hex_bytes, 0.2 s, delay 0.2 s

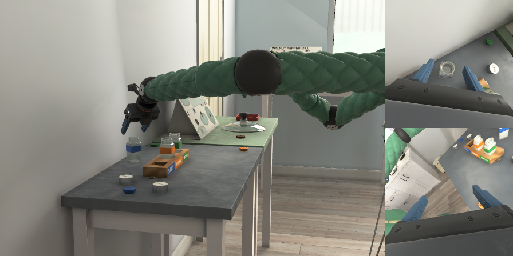R 252 182 1937, -26 49 -83, -79 39 48, 110. L -209 306 1747, -38 73 57, 83 0 56, 70. Camera 1188, 0 17 99, 100 1 0

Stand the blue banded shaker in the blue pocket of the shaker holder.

8018008028018007FF0007738098F58338067D45C5
